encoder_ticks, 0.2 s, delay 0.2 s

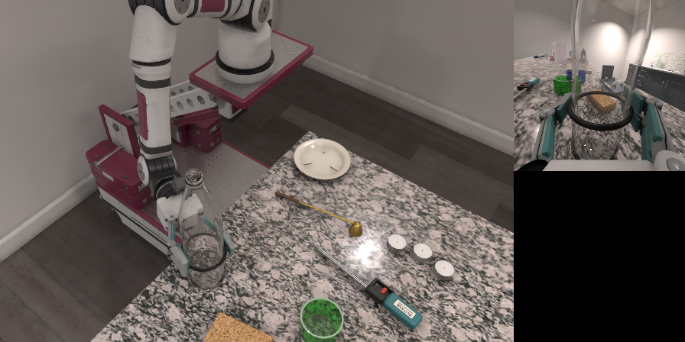R joints 78 56 6 104 125 73 6, 621 -573 1001, 92 -38 -3, -38 -92 11, 82. Torso joints 441. Camera 986 -895 1752, -41 54 -74, 79 61 0
2936,2689,2118,3236,3468,2874,2119,82,441

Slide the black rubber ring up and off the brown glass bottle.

2948,2687,2134,3237,3460,2868,2186,70,441
